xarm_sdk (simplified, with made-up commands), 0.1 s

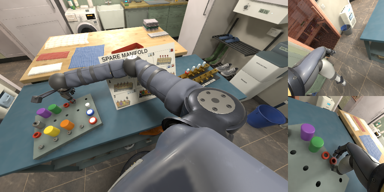R 650 16 46, 0 0 -100, 99 15 0, 28, tips 15 25 124, 24 68 125, 6 68 125, -10 40 66, -22 39 60. L 297 558 239, 0 0 -100, -88 -48 0, 96, tips 15 12 123, 21 -106 124, 4 -106 125, -12 -107 122, -28 -104 102. Base. Head -45 52. Camera 103 -53 521, 43 -43 -79, -71 -70 0
right.set_servo_cartesian([650.3, 15.9, 46.0, -179.8, -0.1, 98.4])
right.set_gripper_position(251)
right.move_thumb(15.1, 25.0, 124.1)
right.move_index(24.0, 68.2, 125.3)
right.move_middle(6.1, 68.5, 125.2)
right.move_ring(-9.9, 40.5, 65.7)
right.move_little(-21.7, 39.4, 59.5)
left.set_servo_cartesian([297.2, 557.9, 238.8, -179.9, 0.1, -61.1])
left.set_gripper_position(850)
left.move_thumb(15.1, 12.0, 123.1)
left.move_index(21.1, -105.7, 124.2)
left.move_middle(4.0, -106.2, 125.3)
left.move_ring(-12.5, -106.9, 121.5)
left.move_little(-28.1, -104.4, 102.2)
base.move(0.0, 0.0, 0.0)
head.move(-45.3, 52.5)

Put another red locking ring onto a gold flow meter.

right.set_servo_cartesian([650.3, 16.1, 42.1, -179.9, -0.2, 98.4])
right.set_gripper_position(232)
right.move_thumb(15.1, 26.6, 124.0)
right.move_index(24.0, 65.4, 125.3)
right.move_middle(6.1, 65.5, 125.2)
right.move_ring(-9.9, 40.4, 65.3)
right.move_little(-21.2, 39.4, 58.9)
left.set_servo_cartesian([297.0, 557.7, 239.0, -179.9, 0.1, -61.1])
